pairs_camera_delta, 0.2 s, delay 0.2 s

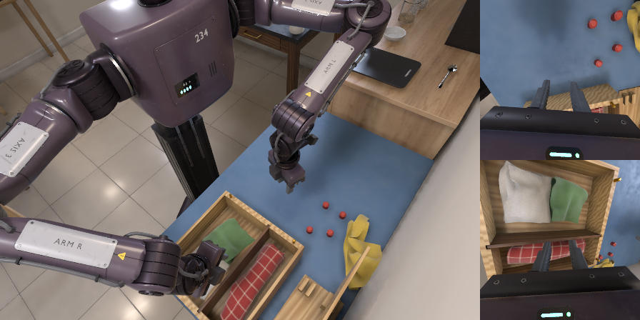R -51 262 736, 31 22 92, 42 -91 8, 31. L 135 72 866, 10 59 80, 49 68 -55, 35. Base. Camera 901, -10 -59 -80

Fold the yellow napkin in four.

R: position x=+0 y=+0 z=+0 | L: position x=+0 y=+0 z=+0 | base forward=+3 left=+8 turn_left=+1.5
